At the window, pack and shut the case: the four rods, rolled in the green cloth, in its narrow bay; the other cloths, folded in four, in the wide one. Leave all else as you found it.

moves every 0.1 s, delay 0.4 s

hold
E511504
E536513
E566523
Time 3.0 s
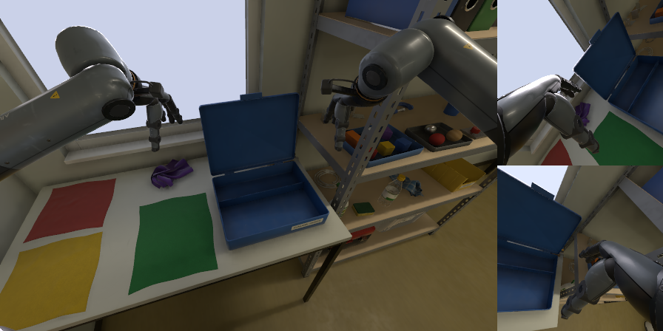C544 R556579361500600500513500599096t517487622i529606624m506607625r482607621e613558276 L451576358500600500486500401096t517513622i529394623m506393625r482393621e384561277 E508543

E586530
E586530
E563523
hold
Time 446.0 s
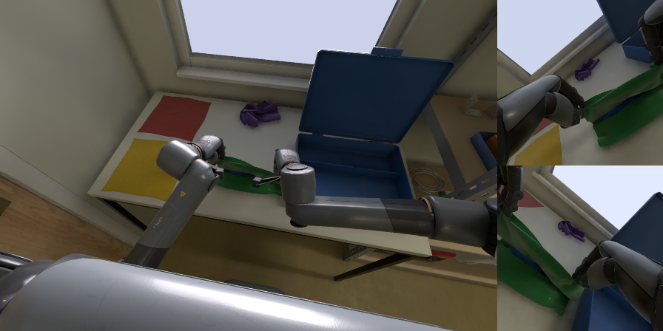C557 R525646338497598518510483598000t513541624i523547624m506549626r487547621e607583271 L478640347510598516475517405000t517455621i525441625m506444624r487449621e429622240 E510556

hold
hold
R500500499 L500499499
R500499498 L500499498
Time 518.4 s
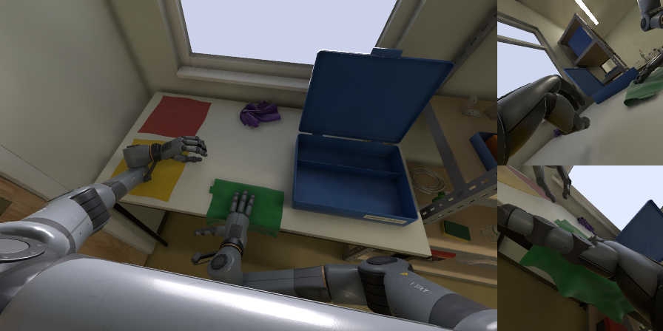C557 R492680307508593537520463591096t624501532i533643596m506654601r478645597e568617256 L459657364580559513442581489024t517474624i525433625m506433625r486433621e417603287 E510556

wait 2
R500501500
hold
R500501499
hold
R500501500
hold
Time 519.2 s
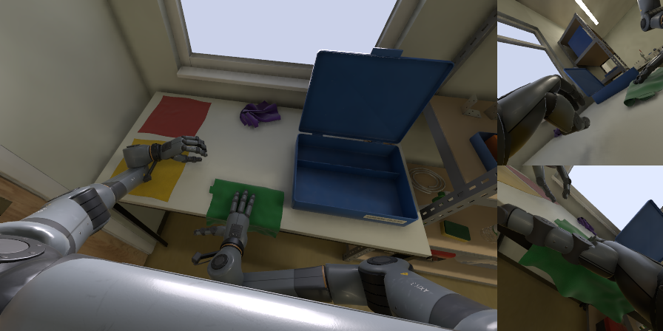C557 R492680308508593537519462591096t624501532i533643596m506654600r478645597e568617256 L459657364580559513442581489024t517474624i525433625m506433625r486433621e417603287 E510556

hold
hold
hold
hold
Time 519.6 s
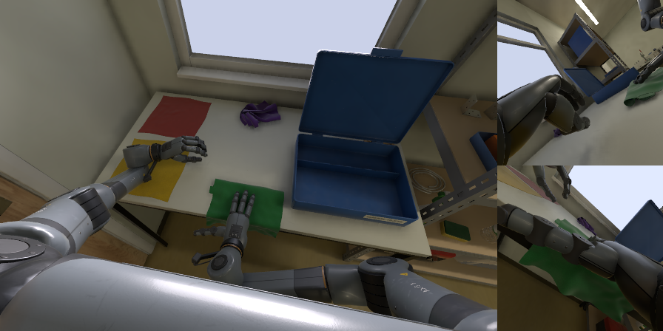C557 R492680307508593537519462591096t624501532i533643596m506654600r478645597e568617256 L459657364580559513442581489024t517474624i525433625m506433625r486433621e417603287 E510556

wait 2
R500500501
R501500503
R501500504
R501500504
R501500504
R501500504
R501500504
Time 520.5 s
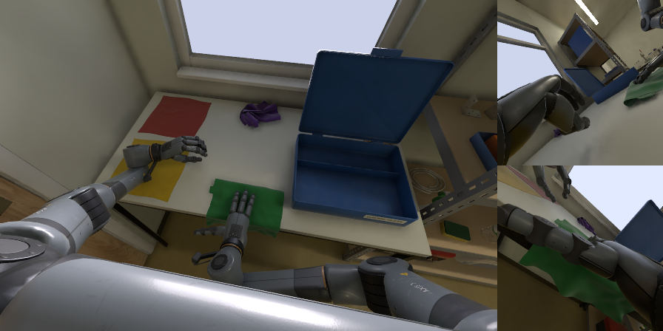C557 R492680308508593537519462591096t624501532i533643596m506654600r478645597e568617256 L459657364580559513442581489024t517474624i525433625m506433625r486433621e417603287 E510556

R501500504
R501500505
R501500505
R501500504
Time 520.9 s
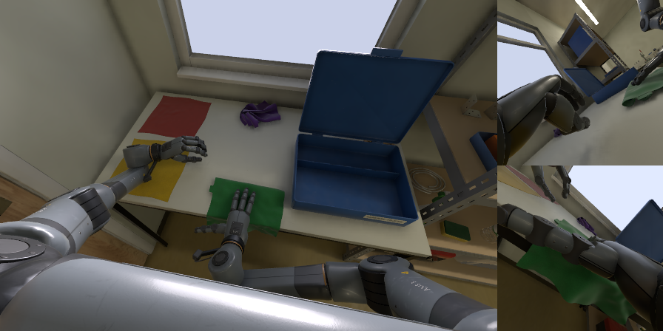C557 R492680310508593537519462591096t624501532i533643596m506654601r478645597e568617257 L459657364580559513442581489024t517474624i525433625m506433625r486433621e417603287 E510556

R501500504
R502500505
R502501505
R501501505
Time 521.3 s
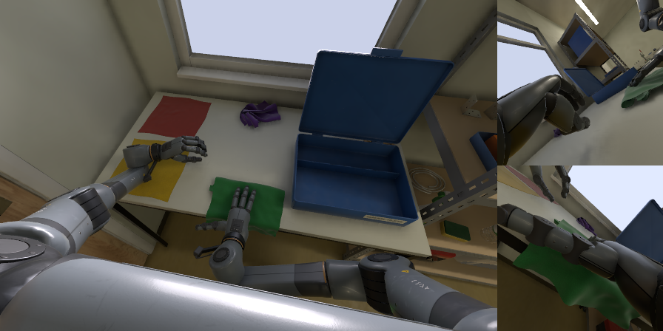C557 R493680312508593537520462591096t624501532i533643596m506654600r478645597e568617257 L459657364580559513442581489024t517474624i525433625m506433625r486433621e417603287 E510556

R501500504
R501500504
R501500504
R501500504
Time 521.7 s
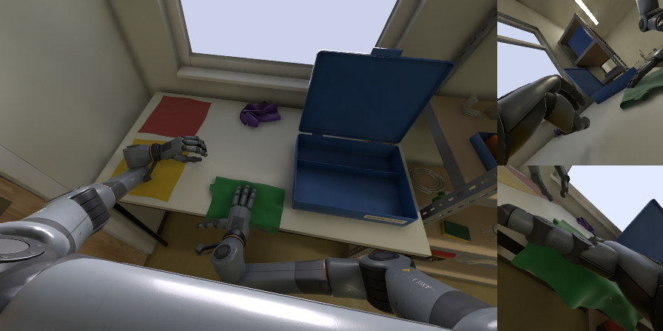C557 R493680313508593537519462591096t624501532i533643596m506654600r478645597e569616258 L459657364580559513442581489024t517474624i525433625m506433625r486433621e417603287 E510556

R500500503
R500500502
hold
hold
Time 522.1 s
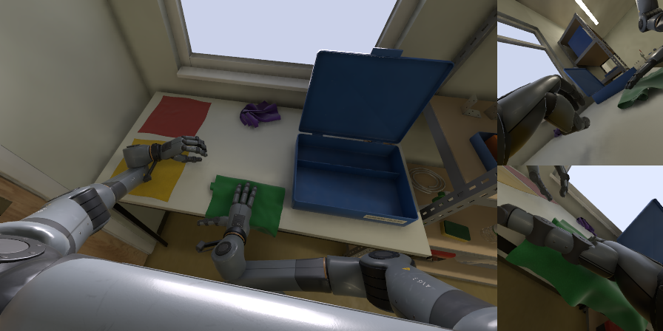C557 R494680315508593537519462591096t624501532i533643596m506654600r478645597e569616259 L459657364580559513442581489024t517474624i525433625m506433625r486433621e417603287 E510556

hold
hold
hold
hold
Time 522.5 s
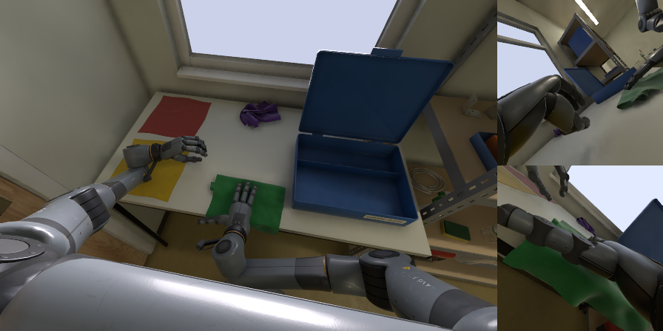C557 R494680316508593537520462591096t624501532i533643596m506654600r478645597e569616259 L459657364580559513442581489024t517474624i525433625m506433625r486433621e417603287 E510556

hold
R500500501
R501500502
R501501503
R501501504
R501501505
R501501505
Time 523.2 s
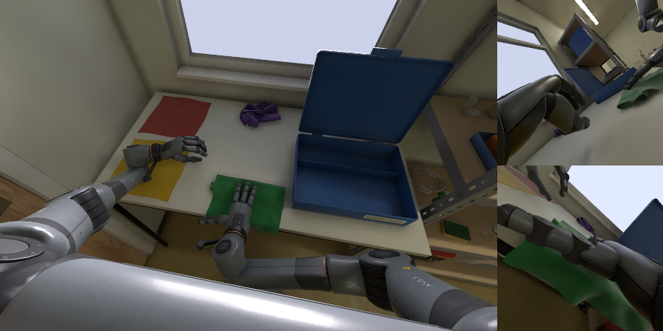C557 R494680316508593537520462591096t624501532i533643596m506654600r478645597e569616259 L459657364580559513442581489024t517474624i525433625m506433625r486433621e417603287 E510556

R501501505
R501501505
R501501505
R501501505
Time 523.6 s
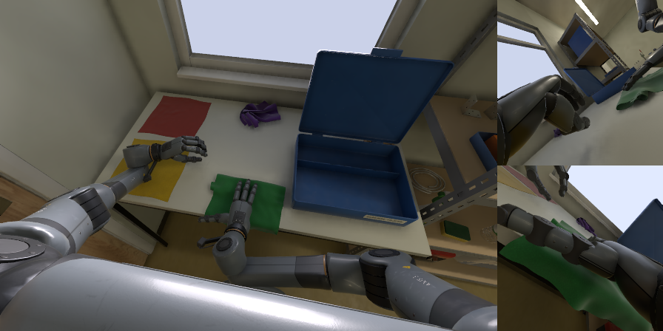C557 R494680318508593537519462590096t624501532i533643596m506655600r478645597e569616260 L459657364580559513442581489024t517474624i525433625m506433625r486433621e417603287 E510556

R502501505
R502500505r500499501e501497505
R501500505
R501500505
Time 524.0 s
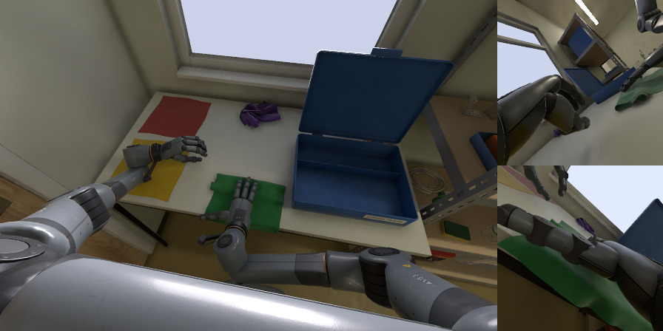C557 R494680320508592537519462590096t624501532i533643596m506655599r478645596e569615260 L459657364580559513442581489024t517474624i525433625m506433625r486433621e417603287 E510556

R501500505
R501500505
R501500505
R501500505
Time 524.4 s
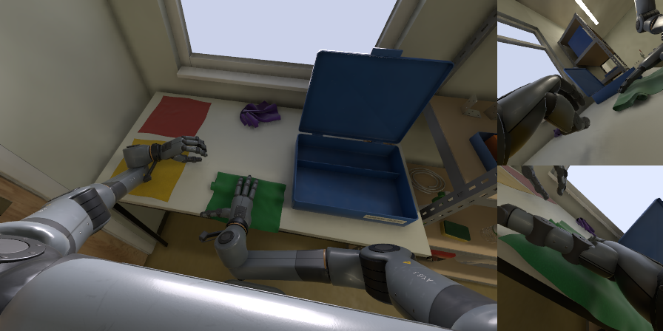C557 R495680322508593537519462591096t624501532i533643596m506654600r478645596e569615262 L459657364580559513442581489024t517474624i525433625m506433625r486433621e417603287 E510556

R501500505
R501500505
R501500504
R501500504
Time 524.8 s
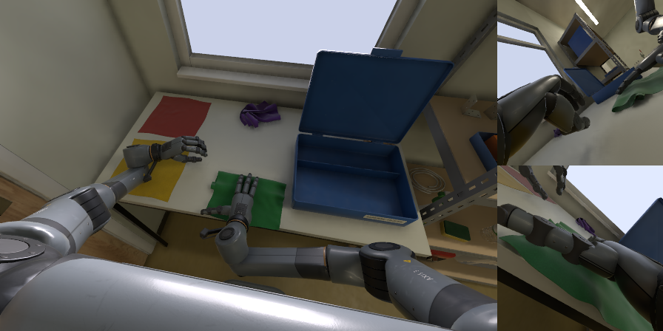C557 R495680324508593537519462591096t624501532i533643596m506653601r478645596e569614262 L459657364580559513442581489024t517474624i525433625m506433625r486433621e417603287 E510556

R501500503
R501500502
hold
hold
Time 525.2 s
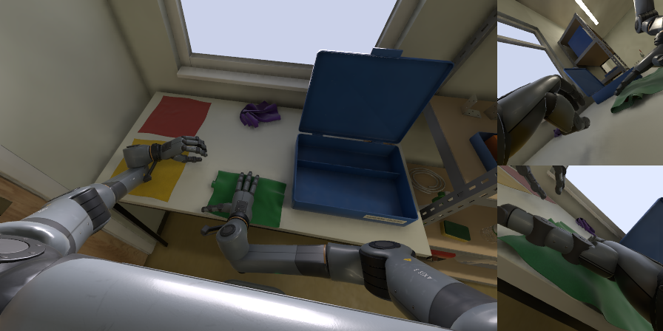C557 R496680326508593537519462591096t624501532i533643596m506653601r478645597e569614263 L459657364580559513442581489024t517474624i525433625m506433625r486433621e417603287 E510556

hold
hold
hold
hold
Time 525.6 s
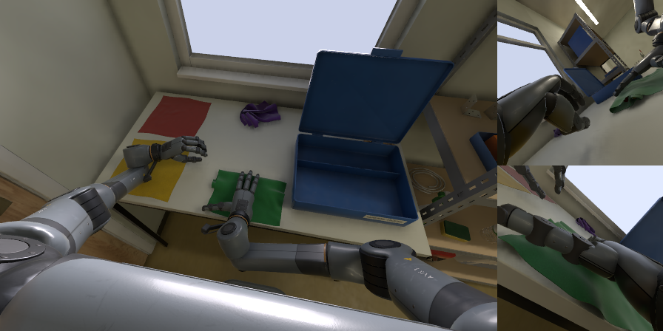C557 R496680327508593537519463591096t624501532i533643596m506653601r478645597e569614263 L459657364580559513442581489024t517474624i525433625m506433625r486433621e417603287 E510556

R500500499
R500500498
R499501497
R499501496500501500500
R499501495
R499501495
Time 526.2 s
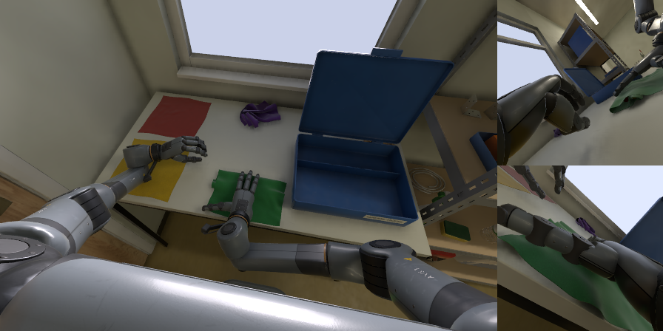C557 R496680327508593537519463591096t624501532i533643596m506653601r478645597e569614263 L459657364580559513442581489024t517474624i525433625m506433625r486433621e417603287 E510556

R499501495
R500501495
R500501495
R499501496
